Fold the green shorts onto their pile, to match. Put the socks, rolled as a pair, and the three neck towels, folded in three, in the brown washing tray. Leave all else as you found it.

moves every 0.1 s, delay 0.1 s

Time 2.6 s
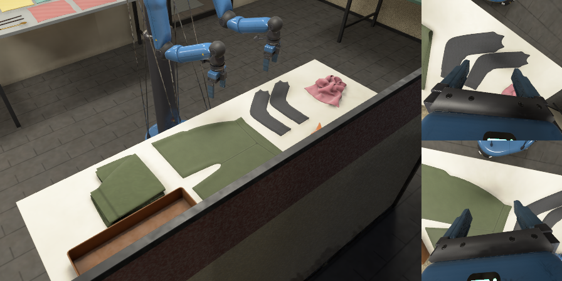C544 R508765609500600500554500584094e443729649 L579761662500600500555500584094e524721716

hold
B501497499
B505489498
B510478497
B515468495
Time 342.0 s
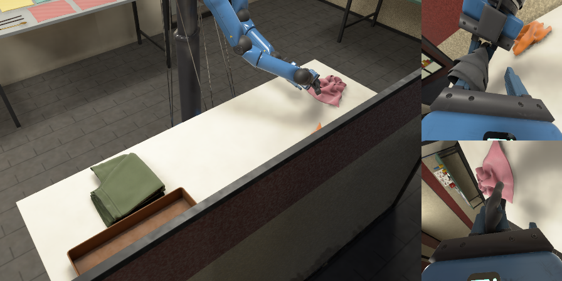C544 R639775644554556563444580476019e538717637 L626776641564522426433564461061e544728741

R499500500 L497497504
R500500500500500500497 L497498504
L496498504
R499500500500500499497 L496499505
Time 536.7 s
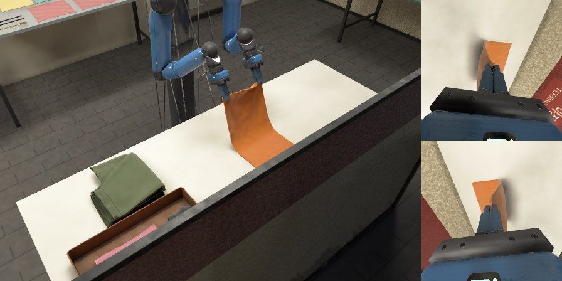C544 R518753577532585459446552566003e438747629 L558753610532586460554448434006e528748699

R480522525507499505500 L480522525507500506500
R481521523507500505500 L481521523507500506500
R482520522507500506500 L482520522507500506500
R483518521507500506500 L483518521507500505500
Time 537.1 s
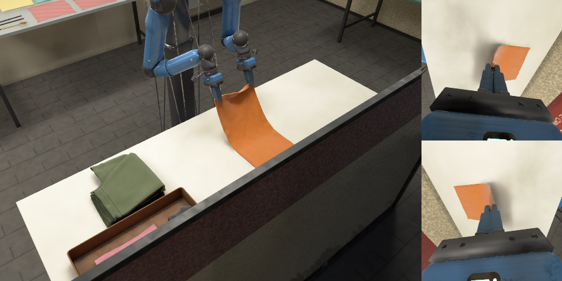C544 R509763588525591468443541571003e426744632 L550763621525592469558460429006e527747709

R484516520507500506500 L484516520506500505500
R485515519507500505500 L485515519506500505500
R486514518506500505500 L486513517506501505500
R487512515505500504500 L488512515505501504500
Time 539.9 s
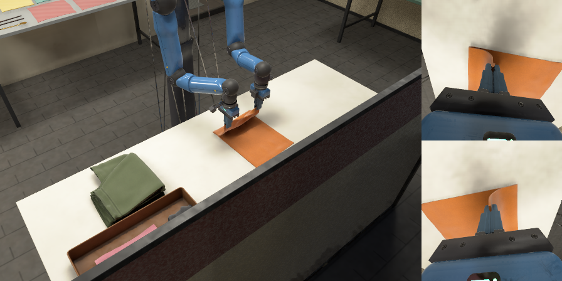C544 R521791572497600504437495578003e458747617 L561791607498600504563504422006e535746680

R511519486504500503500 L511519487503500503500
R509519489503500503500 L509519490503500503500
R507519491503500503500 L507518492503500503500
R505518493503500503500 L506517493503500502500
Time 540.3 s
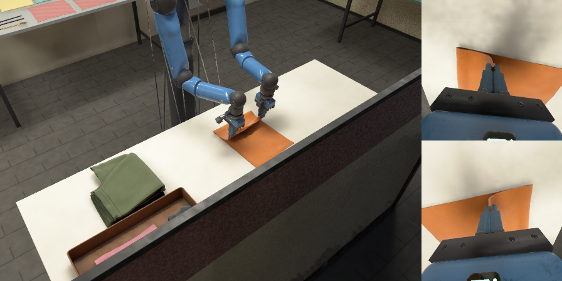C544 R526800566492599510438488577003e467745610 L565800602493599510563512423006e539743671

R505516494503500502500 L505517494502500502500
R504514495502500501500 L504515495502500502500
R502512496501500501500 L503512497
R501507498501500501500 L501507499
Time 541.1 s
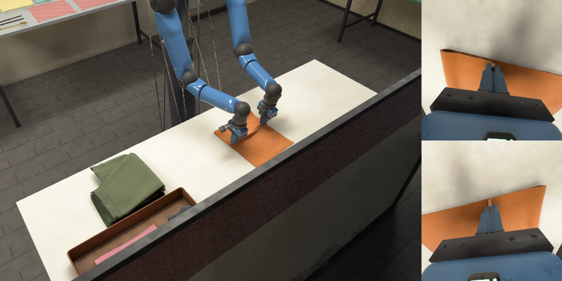C544 R528808563489598514438482576003e473743605 L568808599489599513562517423006e543740664

R503502496499500500518 L503500497500500500515
R503501496 L503499496
R503500496500500500517 L503499496501500500524
R504499496 L503500496
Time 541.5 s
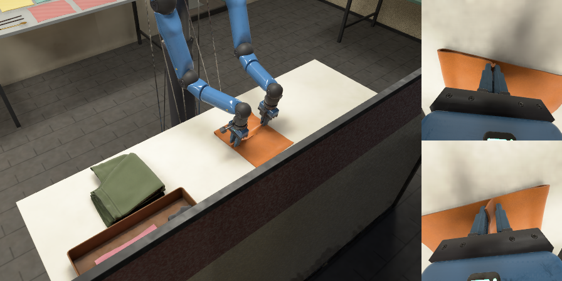C544 R529808562489598513438482577028e473743604 L569808598489599513562517423014e543740663

R504500496500500500509 L503500496500500500516
R503500496 L503499497
R503499496500500499508 L503499497500500500509
R503499496 L503500496
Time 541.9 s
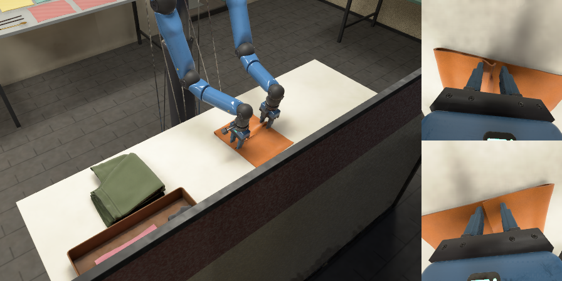C544 R530808560489598513438483577045e475742602 L570808596489598514562518424044e545738660

R503500497 L503500496
R502500498
hold
hold
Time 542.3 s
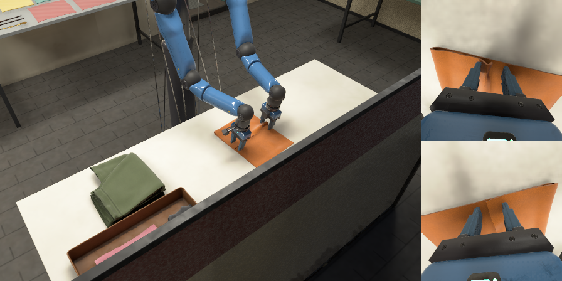C544 R532808558490599514438483577046e476741601 L571808595489598514562518424046e546737659

hold
hold
R501490498499500500500 L502490497498500499500
R503480496497500499500 L505481494497500498500
R505475494496500498500 L508475492497500498500
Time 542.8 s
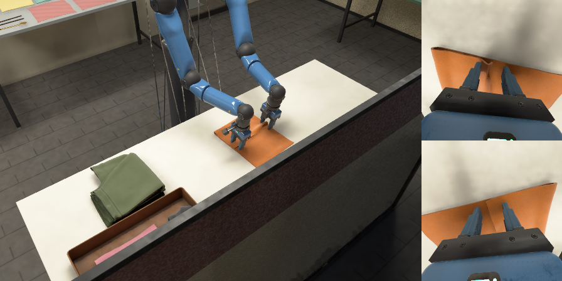C544 R532807558490599513438483577046e476741601 L572806594490599513562516423046e545738659

R506473491496500497500 L510473489496500497500
R510472487497500497500 L512472486496500497500
R512472484498500498500 L515473483497500498500
R516473479498500499500 L518474478498500499500
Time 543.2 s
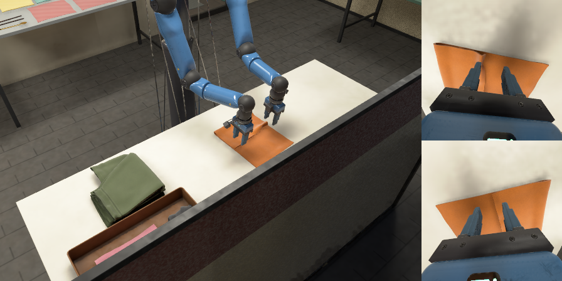C544 R535795554494600507437490577046e477741601 L576795590494600507563509423046e546737658

R519475476498500499500 L521475475498500499500
R521477473498500498500 L523477473498500498500
R522479472498500498500 L524479472498500498500
R523483472498500499500 L523483472498500498500
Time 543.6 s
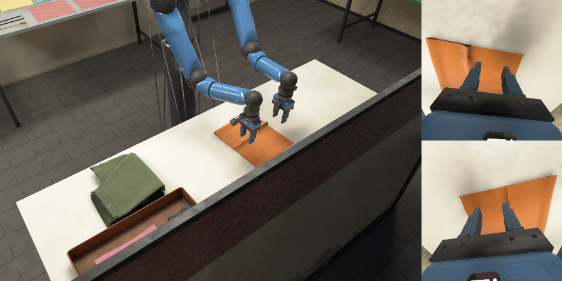C544 R543784544496600504437494578046e485735593 L585784579496600504563506422046e552730649

R522487473498500499500 L522487473
R519491476 L520491476499500499500
R516494480499500498500 L516494480498500499500
R509497489 L509497489
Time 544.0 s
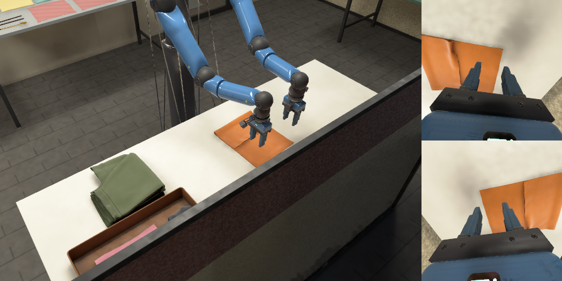C544 R552778532497600502437497578046e494726584 L594778567498600502563503422046e559718637

R503498497
R500499500499500500500
L499499501
hold
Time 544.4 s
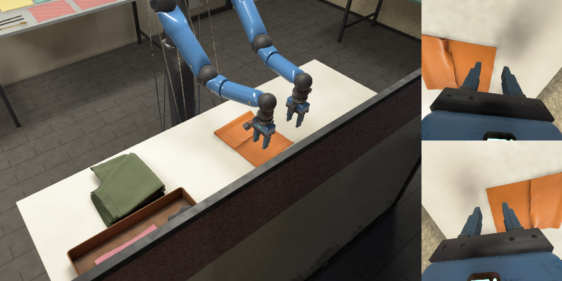C544 R555778529498600501437498578046e496723582 L597778564498600501563502422046e561714635

hold
R500504500e500505500 L500504500e499504500
R500511500e500512500 L500511500e499512500
R500518501e500519500 L499519500e500519500
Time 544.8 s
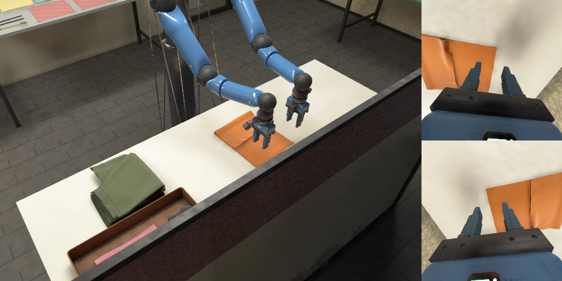C544 R555778529498600501437498578046e496724582 L597778564498600501563502422046e561715635

R500523500e500522500 L500524500e500521499
R500526500e500522500 L500526500e500521499
R500524500e500521500 L500524500e500521500
R500521501e500521500 L500521500e500521500
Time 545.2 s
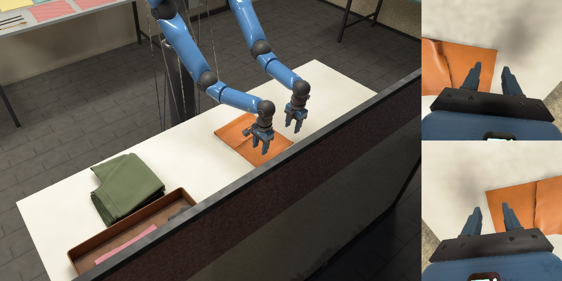C544 R555788529498600501437498578046e496733582 L597789564498600501563502422046e561724635

R499520501e500521500 L500520500e500521500
R499520500e500521500 L500519501e500521500
R500518500e500520500 L500517500e499521500
R500513500e500520500 L500513500e499521500
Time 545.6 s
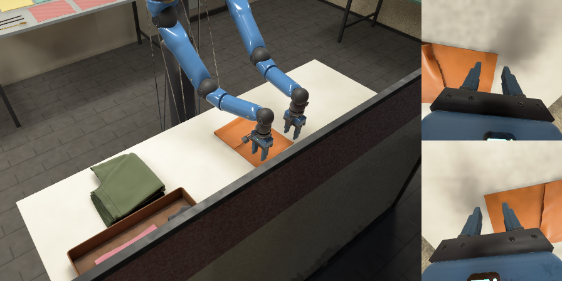C544 R554798529498600501437498578046e496742582 L597798564498600501563502422046e561733635

R500506500 L500506500
hold
hold
hold
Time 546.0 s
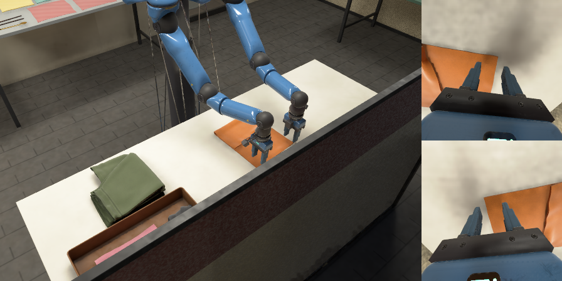C544 R555801529498600501437498578046e496747582 L597801564498600501563502422046e561738635

hold
R500506499 L499506500
R500511498 L499512500501500499500
R500515498500499499500 L499516499
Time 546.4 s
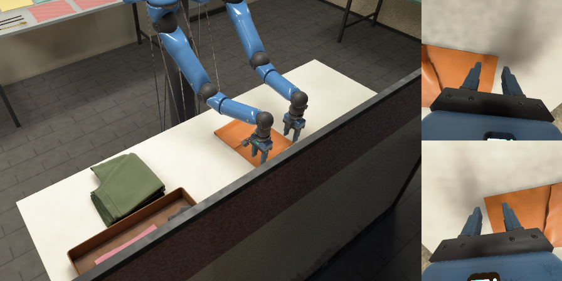C544 R555802529498600501437498578046e496747582 L597802564498600501563502422046e561738635

R500517499 L499517499
R499517500 L500516500
R500513500 L500512501
R500507500 L500507501
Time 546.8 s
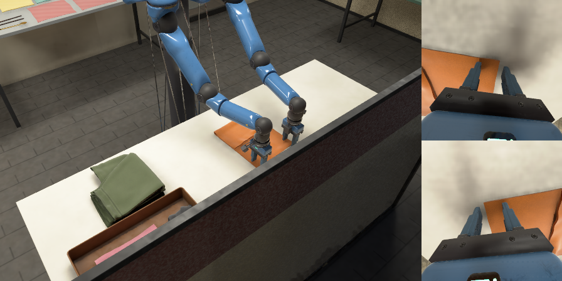C544 R554810528499600501436498577046e496747581 L596810564499600502563502422046e561736633

hold
hold
hold
R499501501501500500496 L500502501500499500495
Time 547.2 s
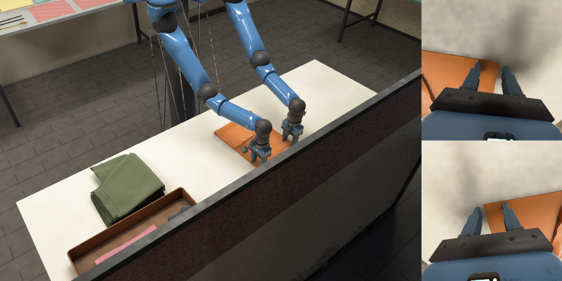C544 R554811528499600501436499577046e496747581 L596811564499600502563502422046e561736633

R499501502501500500491 L499502502500499500491
R498501502 L498501502
R498501502500500500493 L498502503501500500486
R498501502 L498502503
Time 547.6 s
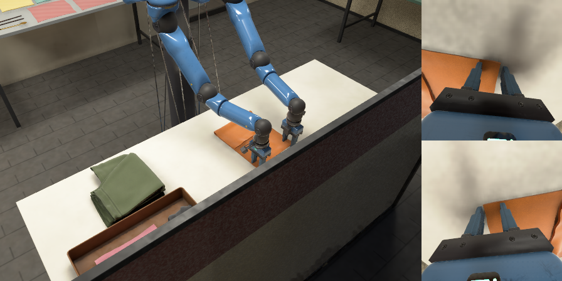C544 R554811529499600502436498577032e496747581 L596811565499600502563502423035e561737633

R498501502500500501496 L498501502500500500496
R498501502 L498502502
R498501502500501500496 L498502502500500500496
R498501502 L498501503
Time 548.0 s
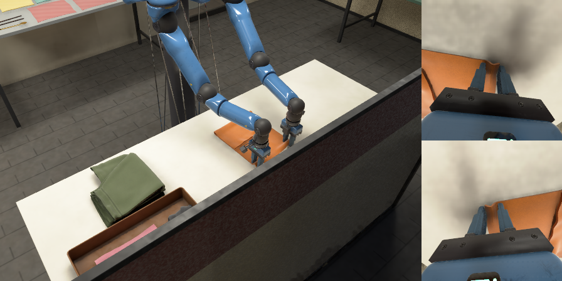C544 R553811530498600502437497577024e495748582 L595811565499600502563502423024e560738634

R498501502500500500495 L498502503501500501495
R498501503 L498502503
R499501502501500501496 L498502503500500500496
R499501502 L498502503500500500500
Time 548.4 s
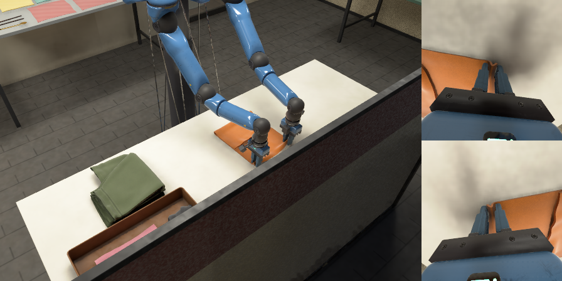C544 R552811531498600502437497578015e494749583 L595811566498600503563503423015e560739635

R498501502501500501492 L498502503501500501493
R498501502501500501493 L498502503502500501493
R499501502501500500495 L498502502
R499501501
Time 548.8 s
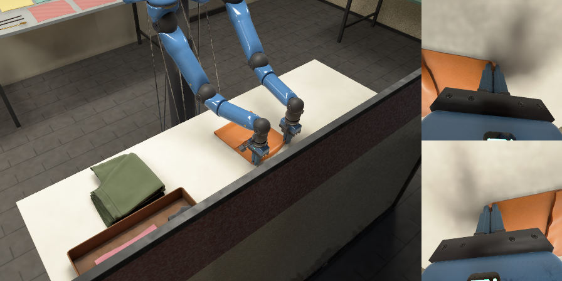C544 R552811532497600504437495578006e494749583 L594811567498600504563504423007e560740635

hold
hold
hold
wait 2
R499495501499500500500 L499496502
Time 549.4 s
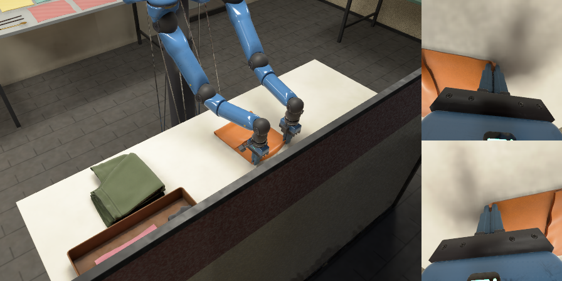C544 R552811532498600504437495578004e494749583 L594811567498600504563504423007e560740635

R497489502498500500500 L498489503499500500500
R496484504498500499500 L497484504498500499500
R495482506497500498500 L497482506497500499500
R494481507497500498500 L495482507497500498500
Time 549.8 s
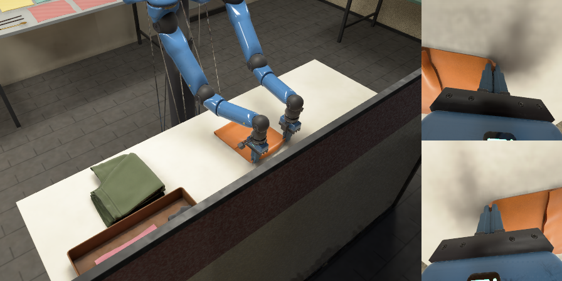C544 R551807533498600502437497578004e492752585 L593807568498600502563503423007e558743638

R493481509497499498500 L493482509497500498500
R491481512497499498500 L490481512497500498500
R488481514497500498500 L488481515497500497500
R486482517496500497500 L486482517497501497500
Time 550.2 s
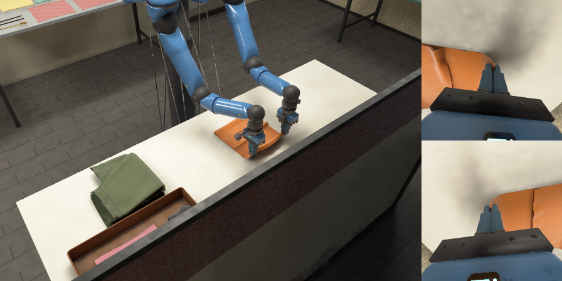C544 R548799537502600497437503577004e488757590 L590799572501600497563497423007e554750645

R485484519496500497500 L484484519497501497495
R483487521496500496500 L483487521496500496500
R482489522495500496500 L482489523495500496500
R480490524495500496500 L480490524495500496500
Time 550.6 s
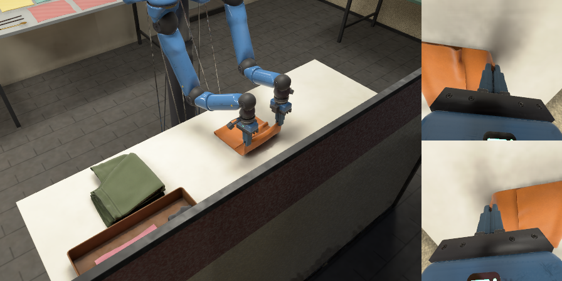C544 R541791545507599491437511577004e480763598 L584792580507599491562489423007e548758654

R480492525495500496500 L480492525496500496500
R479496525496500497500 L480496525497500497500
R479500525498500498500 L479500525498500498500
R480504525 L479504525
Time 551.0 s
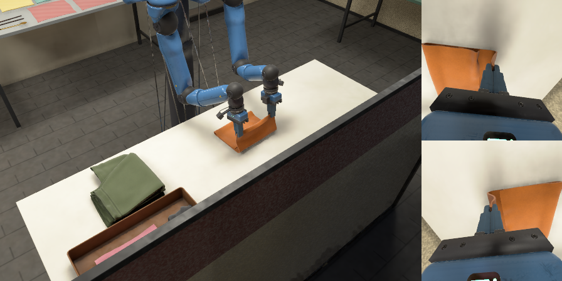C544 R532788556513598484438521576004e469768608 L575788591512598484561480424004e541766667

R480508525 L480508525
R481511524500500501500 L481511524
R482513522 L482513522500500501500
R484513519501500501500 L484513520501500501500
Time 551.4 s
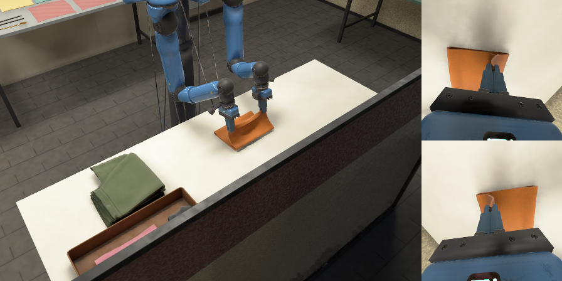C544 R523791567513598483438521575004e458771617 L566791602513598484561479424004e535770679

R485514517 L486514518501500501500
R487515516501500501500 L488515515501500501500
R489516514 L489516513
R491516512501500500500 L490516512501500501500
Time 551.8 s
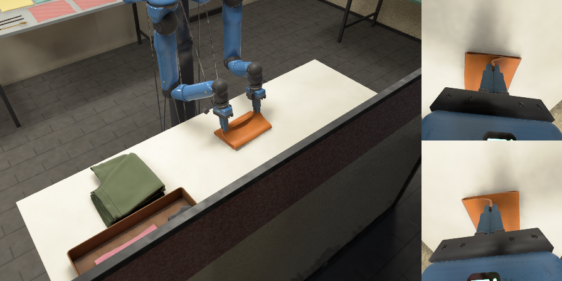C544 R517797575512598484438519576004e449771624 L559798610512598485562481424004e531771689

R492515510501500500500 L491515511
R493514509501500501500 L493514509
R494512507 L495512507501500500500
R497507504 L497507504
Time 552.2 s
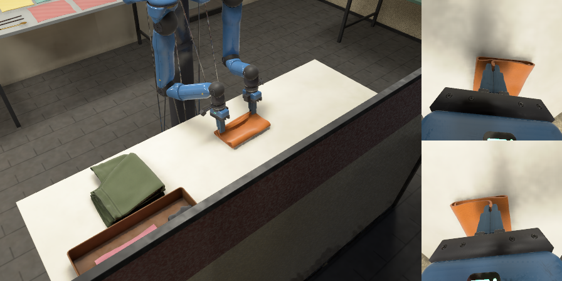C544 R513804579511598486438518576004e442771628 L555804615511598486562483423004e529771696

R499502501
hold
hold
R498499502501500500514 L499499501500500500514
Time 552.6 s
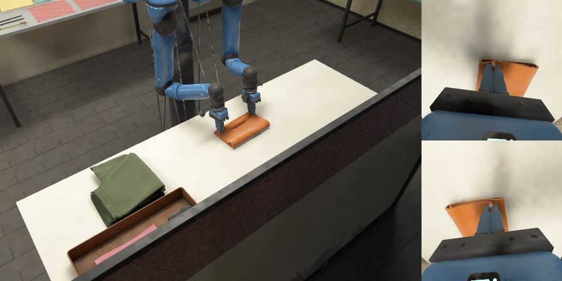C544 R512806580511598486438517576004e441771629 L555806616510599487562483423004e528771697

R497499503501500500516 L497499502500500500515
R497499504 L496498503
R497498505500500500530 L496498504500500501530
R496497506501501501500 L496497504
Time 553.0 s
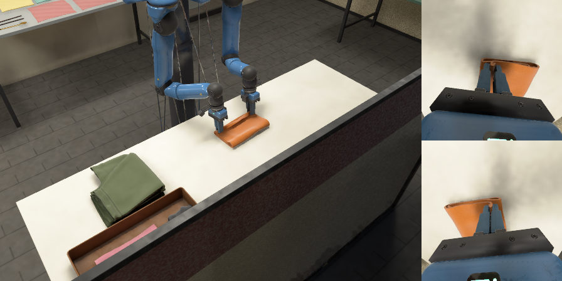C544 R511806582510599487438517576013e440771629 L554806617510599487562484423020e528771698

R497496505501501501519 L496496504500499500513
R498496504501500500500 L497496503501500500500
R499495503501500500505 L497495502501500501505
R499494502 L497494501
